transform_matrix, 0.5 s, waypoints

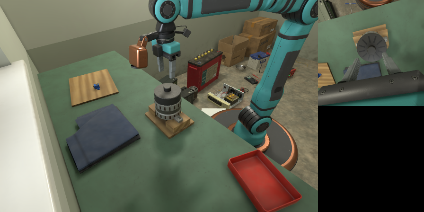R 457 -349 1060, 0 0 -100, 33 94 0, 60. Base. Camera 959 -13 1391, -61 -47 -64, -57 82 -7
matrix: -0.942 0.334 -0.002 0.457 0.334 0.942 0.000 -0.349 0.002 -0.001 -1.000 1.060; gripper: 0.060
base: 0.000 0.000 0.000

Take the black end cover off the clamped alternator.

matrix: -0.942 0.336 -0.002 0.459 0.336 0.942 0.004 -0.348 0.003 0.003 -1.000 0.987
